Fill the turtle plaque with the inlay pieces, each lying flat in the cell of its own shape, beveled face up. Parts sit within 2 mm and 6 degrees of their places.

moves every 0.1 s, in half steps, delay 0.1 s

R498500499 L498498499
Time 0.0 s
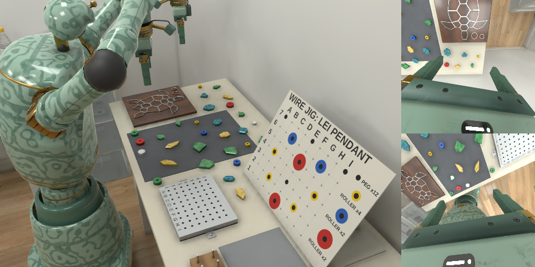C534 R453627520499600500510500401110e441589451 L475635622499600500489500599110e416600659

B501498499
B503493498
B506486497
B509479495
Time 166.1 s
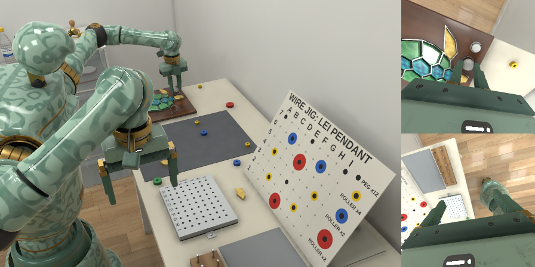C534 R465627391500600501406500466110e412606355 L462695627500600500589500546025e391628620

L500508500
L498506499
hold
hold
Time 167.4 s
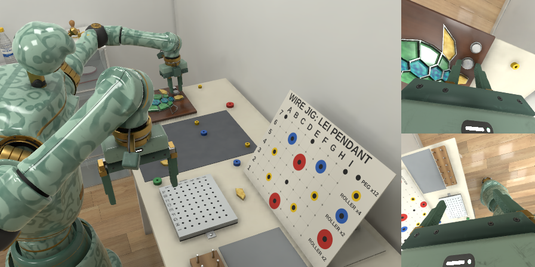C534 R465627391500600501406500466110e412606355 L462696627500600500589500546031e391628620

L494442474500492500514e490494501
L491448451500486500500e490494501
L487464426499478502500e493494501
L482484402499470502500
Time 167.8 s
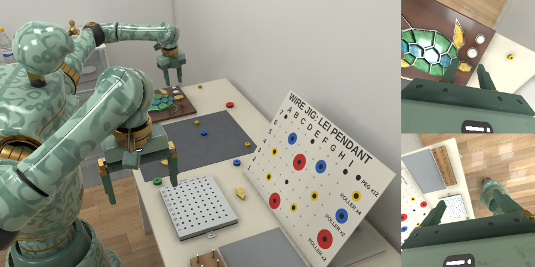C534 R465627391500600501406500466110e412606355 L461684621501600500586499551045e388626621

L479496387499466502500
L478500381497464501500
L477500379497464501500
L476500376497464501500e535472488
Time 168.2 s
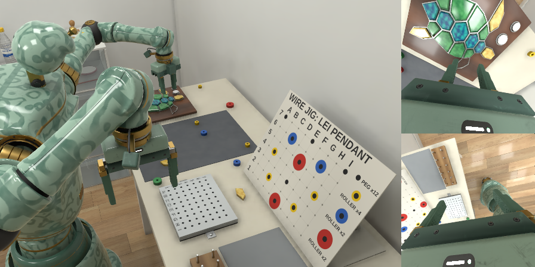C534 R465627391500600501406500466110e412606355 L458682601500600501573499568045e389624620

L476502376497464501500e544468484
L477500379496464502500e556458474
L477500379496464502500e563446467
L475500378497464501500e571446455
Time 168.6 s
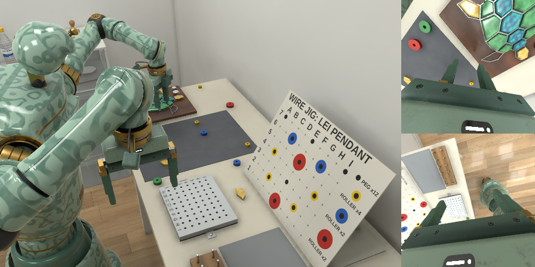C534 R465627391500600501406500466110e412606355 L454682574501600501552499585045e398616616

L475500378497464501500
L476500380497464501500
L478500389497468501500e574448422
L481500404497472501500e564470433
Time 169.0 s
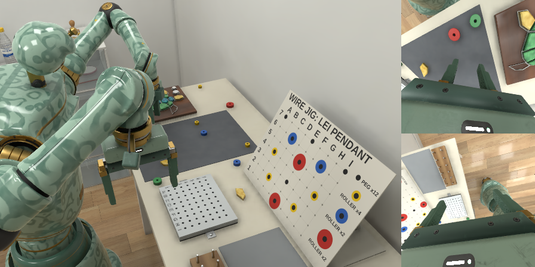C534 R465627391500600501406500466110e412606355 L449682545500600501524498597045e415603603

L486500428497478501500e548486449
L490502453497486501500e531498469
L494500474496492500500e514504487
L497500489e505504496
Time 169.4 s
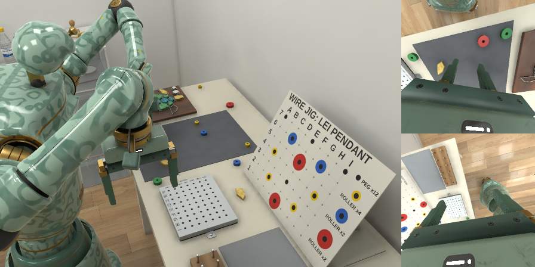C534 R465627390500600501406500466110e412606355 L447682529500600502508498600045e426598591

Le501502498
hold
hold
hold
B503496500
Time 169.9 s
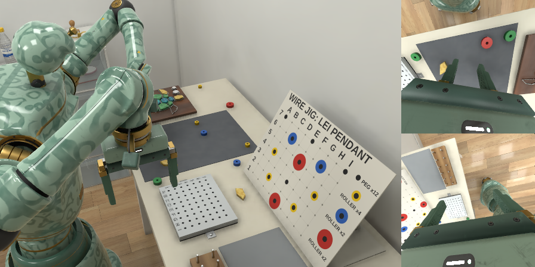C534 R465627390500600501406500466110e412606355 L446682527501600500506500600045e426598591

B508489500
B513481500
B517476499
B519473499
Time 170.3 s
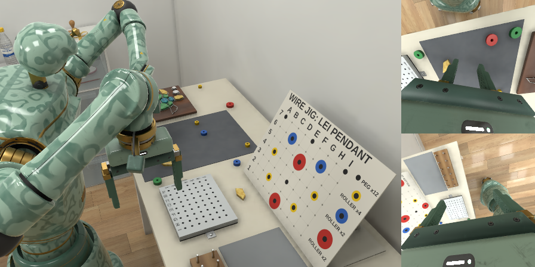C534 R467627388500600501406500466110e415606351 L449682524501600500506500600045e430598587

B520472500
B519473500
B516477499
B512483499
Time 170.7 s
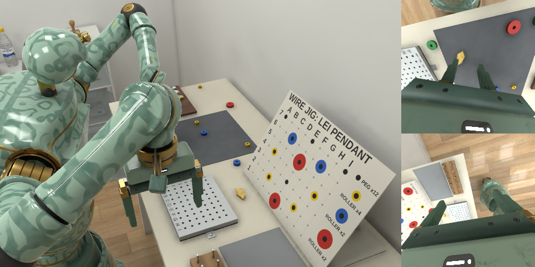C534 R476627376500600501406500466110e425606340 L458682513501600500506500600045e439598575

L496498502500500500500 B507491500
hold
hold
hold
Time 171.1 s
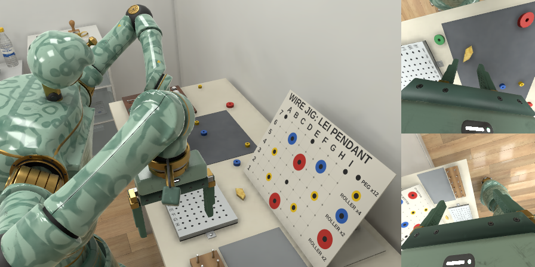C534 R481627370500600501406500466110e428606335 L463682507500600500506500600045e443598571

hold
hold
hold
L497504501
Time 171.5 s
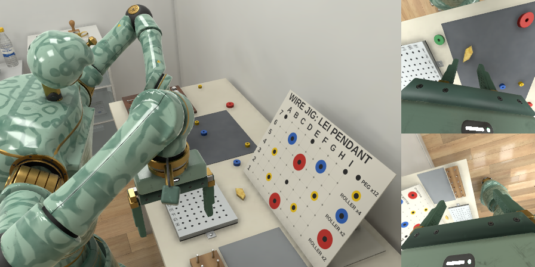C534 R481627370500600501406500466110e428606335 L463682507500600500506500600045e443598571

L500510500e507518508
L500518500e511526509
L499524502e513528505
L497528501e512526507
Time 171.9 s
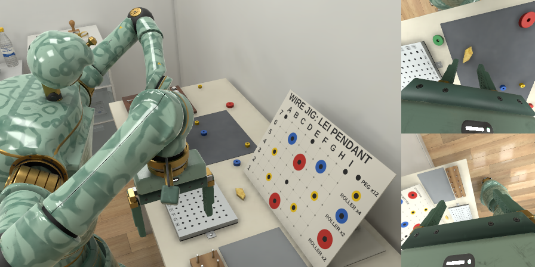C534 R481627370500600501406500466110e428606335 L463684507500600500506500600045e445601572

L497530501
L497530501
L498526499
L500520500
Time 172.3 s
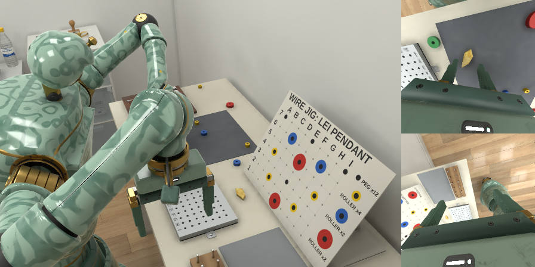C534 R481627370500600501406500466110e428606335 L463690508500600500506500600045e447606572

L500512500
hold
hold
hold
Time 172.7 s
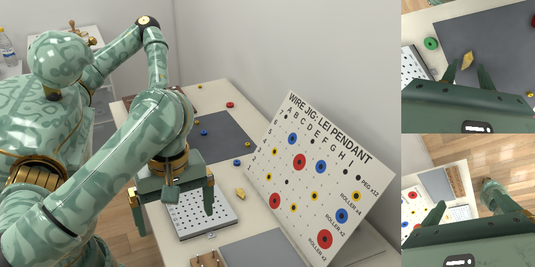C534 R481627370500600501406500466110e428606335 L463694507500600500506500600045e449608571

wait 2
L500506500500498500491
L502512501
L503518499499498502500
L501520498
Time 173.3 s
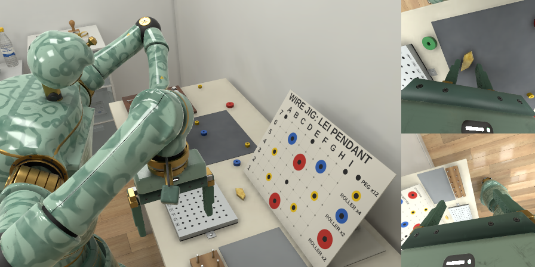C534 R481627370500600501406500466110e428606335 L463696508500600500505500600036e449609571

L500518500
L500514500
L500510500e503512502
L498506499e502512504
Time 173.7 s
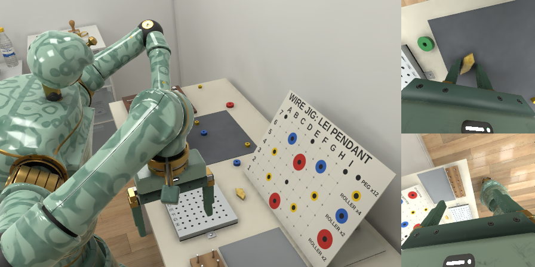C534 R481627370500600501406500466110e428606335 L463700507499600500505500600036e451611570

hold
L499500502498500499479
hold
hold
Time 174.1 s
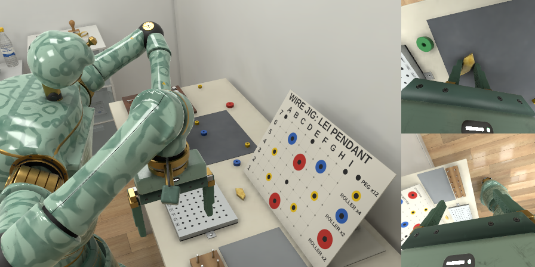C534 R481627370500600501406500466110e428606335 L463701507500600499505501600023e451613571

hold
L498498499
L498488499
L500476500
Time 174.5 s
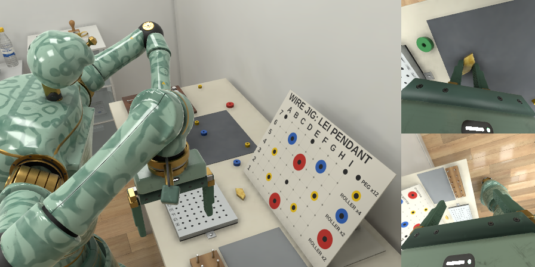C534 R481627370500600501406500466110e428606335 L463700507500600499505501600023e451613572

L499464506500502500500
L500456516503506499500
L500458537503516499500e460488537
L499468559500526500500
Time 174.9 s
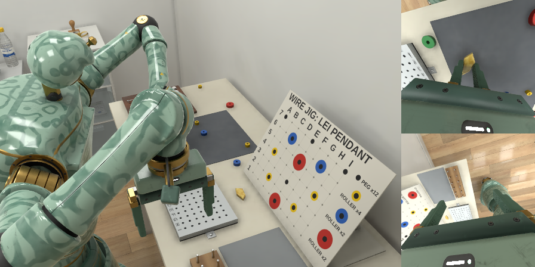C534 R481627370500600501406500466110e428606335 L463692510500600500509500600023e447608573

L497482586500536500500
L498494605501544498500e408544581
L499500612503548499500e402556575
L500500617503550499500e399558560
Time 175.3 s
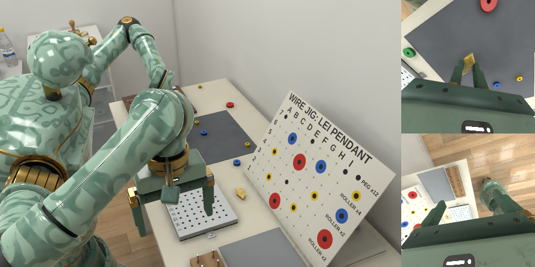C534 R481627370500600501406500466110e428606335 L463689527500600499533501595023e430613589

L501500620503552499500
L498500621503552499500
L498500621505552498500
L501502620505552498500
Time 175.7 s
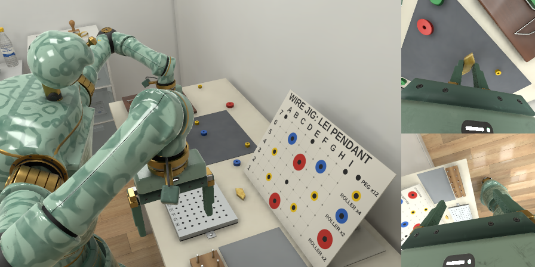C534 R481627371500600501406500466110e428606335 L462689556500600498570501572023e407626600

L500504622504550500500
L499504619503550499500
L499506603503544499500
L498510584504536500500
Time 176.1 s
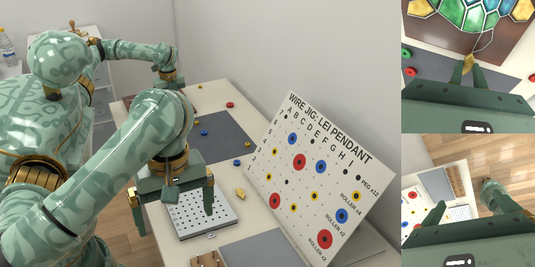C534 R481627371500600501406500466110e428606335 L462690581500600498591501541023e393636602

L499510559504524500500
L500510537503516499500
L501508519
L501504507
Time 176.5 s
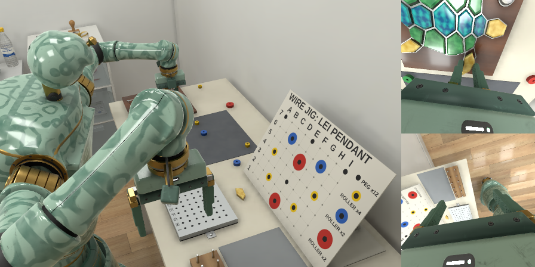C534 R481627371500600501406500466110e428606335 L462692592500600499597500525023e390638602

hold
hold
L498500499
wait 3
L500504500500502500500
L501508498500504500500
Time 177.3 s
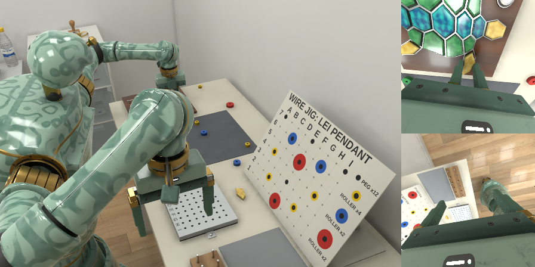C534 R481627371500600501406500466110e428606335 L462693593500600500597500525023e390638602

L501512498500506500500
L498516499
L498514499
L500512500
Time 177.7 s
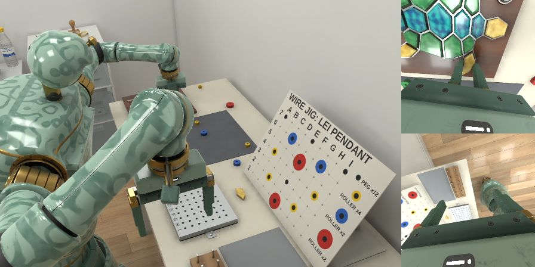C534 R481627371500600501406500466110e428606335 L462695592500600500598500521023e390638602

L500510500
L498506499
hold
hold
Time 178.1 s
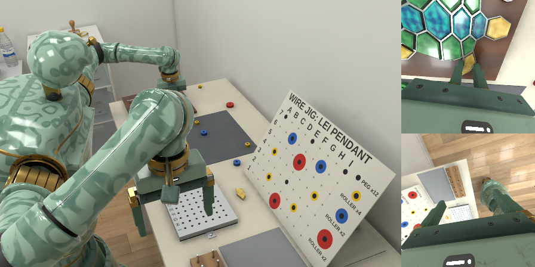C534 R481627371500600501406500466110e428606335 L462698592500600500598500522023e390639602

L500500500500500500510
L500500500500500500507
hold
hold
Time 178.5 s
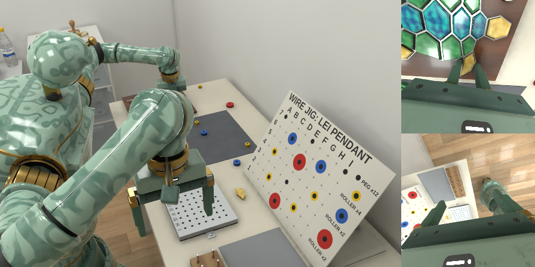C534 R481627371500600501406500466110e428606335 L462698592500600500598500522030e390638602

L498498499
L498490499
L500480500500502500500
L501472494500506500500
L504468489500508500500
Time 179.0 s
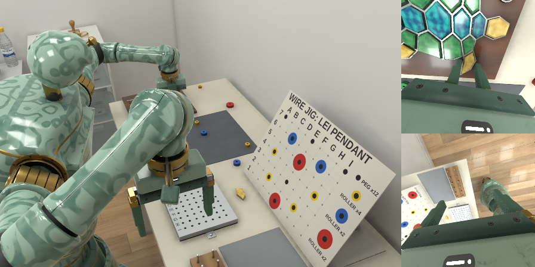C534 R481627371500600501406500466110e428606335 L462696592500600500598500521030e390638602

L502478492
L499492497500502500500
hold
L500500500
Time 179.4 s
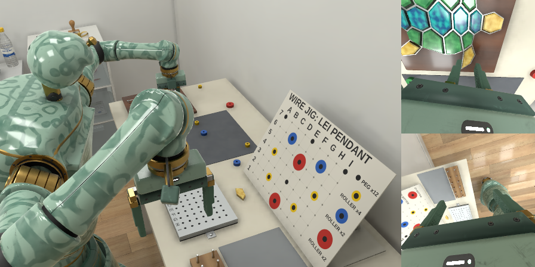C534 R481627371500600501406500466110e428606335 L462691591500600500599500517030e391638602

Le501504498
Le501506498
Le501506498
Le501504498
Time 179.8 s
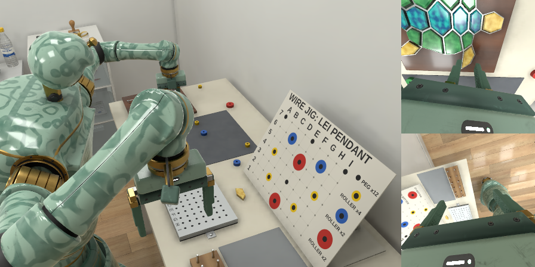C534 R481627371500600501406500466110e428606336 L463692591500600500599500517030e391638602

Re501500498 Le502534497
Le505544496
Le510556494
L506500494500504500514e511558493
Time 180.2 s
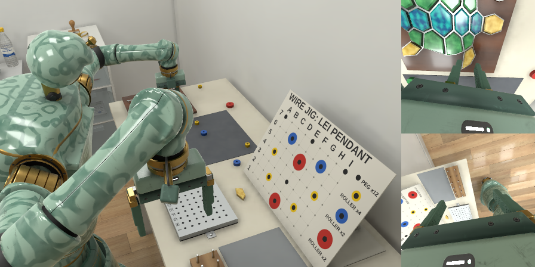C534 R481627371500600501406500466110e428606335 L462691591500600500598500517030e391642602

L513490473500518500500e524528495
L522482446500538500500e540506498
L532484419503558499500e563530490
L543492400501572498500e585552477
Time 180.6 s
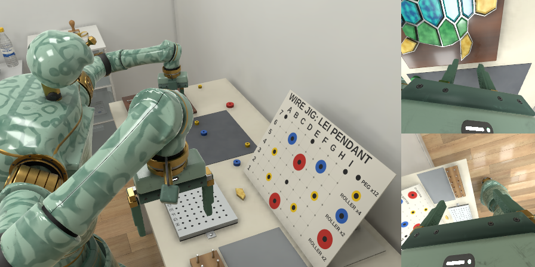C534 R481627370500600501406500466110e428606335 L466689583500600500600500497044e396650601

L552496389501580498500e598548469
L553496383501584498500e606538459
L553498378500586500500e609534449
L552498380498586499500e606528438
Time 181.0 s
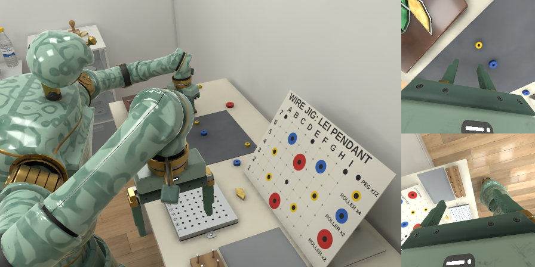C534 R481627371500600501406500466110e428606335 L477689558500600501580501439044e417660594

L552498380498586499500e602524429
L552498380499586497500e597520419
L552498380499586497500
L552498380498584499500
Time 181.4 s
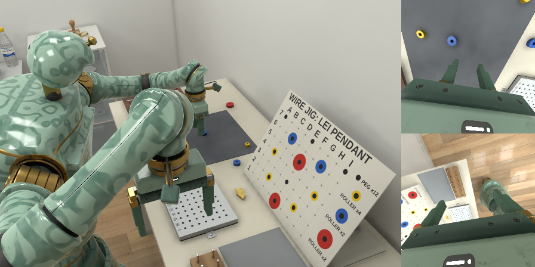C534 R481627371500600501406500466110e428606335 L490689532500600501525501403044e440664579

L552498380498586499500
L552500380498586499500
L552500380499586497500
L553500378499586497500e547494384
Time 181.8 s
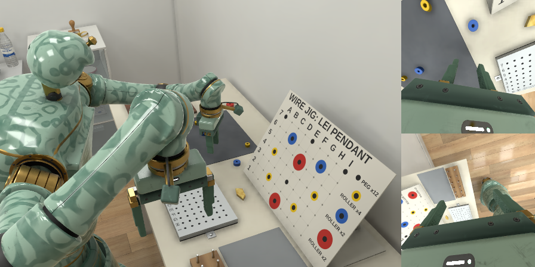C534 R481627371500600501406500466110e428606335 L502689505499600500460500408044e457665557

L553502378498584499500e538494377
L554504381498582499500e522500365
L549510394498574496500e507504370
L539516412498562496500e496500390
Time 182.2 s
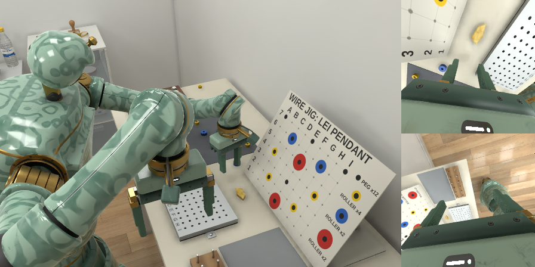C534 R481627370500600501406500466110e428606335 L513689479499600501413500450044e466662529

L526522439498546499500e493498423
L516522463498528499500e496498459
L510518483498514496500e498500487
L503514495e500504504
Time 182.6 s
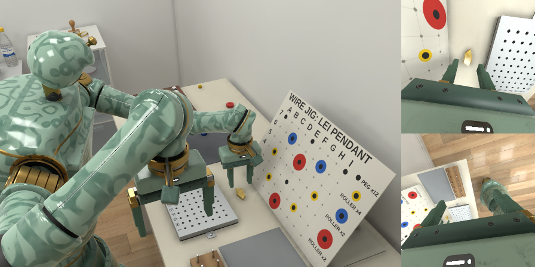C534 R481627370500600501406500466110e428606335 L518693468499600501402499478044e466660511

hold
L501504503
hold
hold
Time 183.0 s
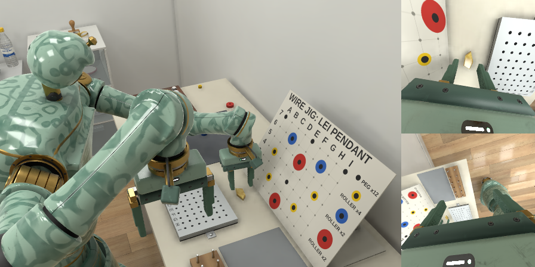C534 R481627370500600501406500466110e428606335 L519695467500600500402500480044e466661511

hold
L499506502499498502491
L499514502
L498518503
L498520503
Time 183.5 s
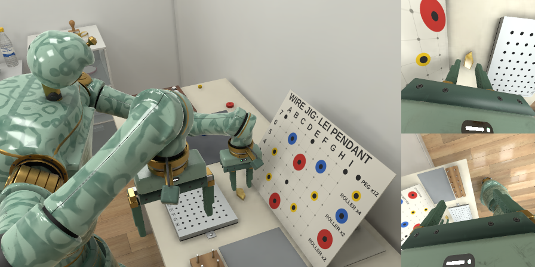C534 R481627370500600501406500466110e428606335 L519696467500600500402500479035e465661512

L499518502
L500514500
L498510499
L498508499
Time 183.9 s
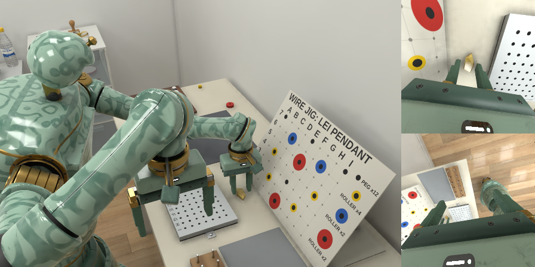C534 R481627370500600501406500466110e428606335 L519700468500600500402499479035e465664512

hold
L499500502500500500479
hold
hold
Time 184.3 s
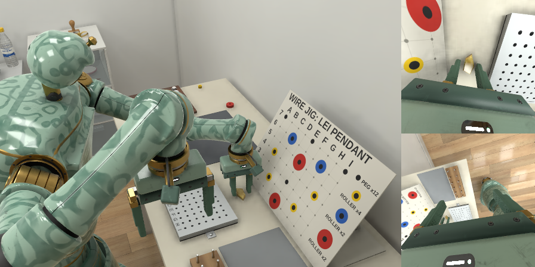C534 R481627370500600501406500466110e428606335 L519701468499600500402499479033e464664512

hold
L500502500
L498492499
L498478499
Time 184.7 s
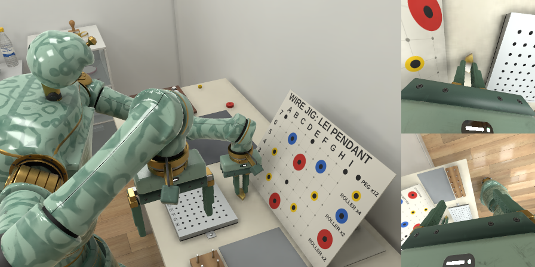C534 R481627370500600501406500466110e428606335 L519701468499600500402499479014e464664512

L494460506501496498500e511480518
L489450515501488498500e516468537
L477454533500472500500e516466569
L460466553499456502500e512470596
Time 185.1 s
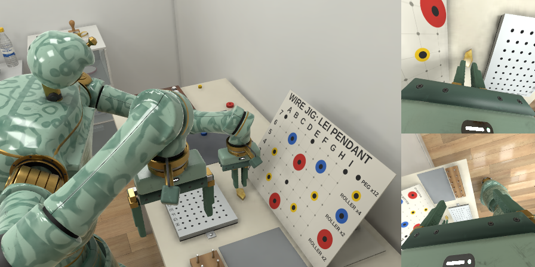C534 R481627370500600501406500466110e428606335 L518694469501600500403501475014e467660516

L443482576498436503500
L431494594498422503500
L425500604497414505500
L424502606497410505500
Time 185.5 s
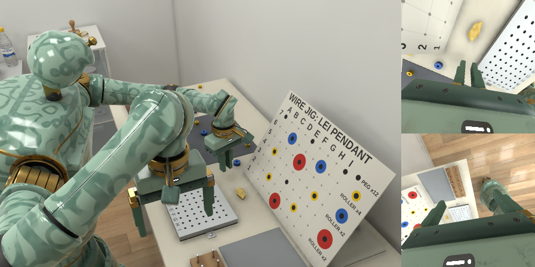C534 R481627370500600501406500466110e428606335 L507689484502600500424501435014e467655541

L424502606500410504500
L423500608500410504500
L424500606498408503500
L424500606498408503500
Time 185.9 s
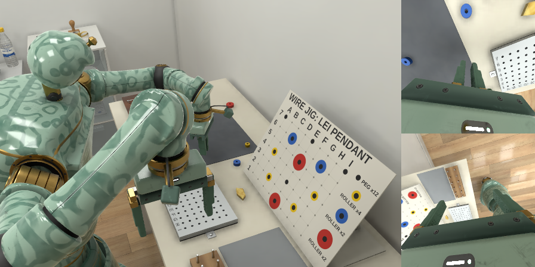C534 R481627370500600501406500466110e428606335 L493689504501600500473500404014e455649569

L424500606500410504500
L424498606500410504500e393482584
L424500606500408504500e379486576
L425502607500410504500
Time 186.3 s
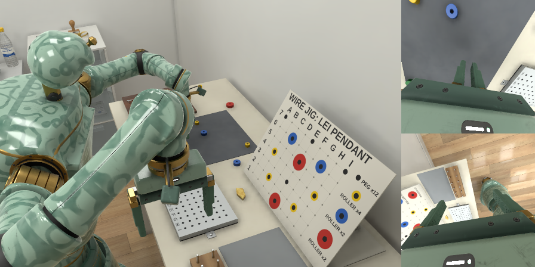C534 R481627370500600501406500466110e428606335 L475689530501600499548499413014e434644590

L426500605499410502500
L426500605499408502500
L426500605501410503500
L425500607501410503500
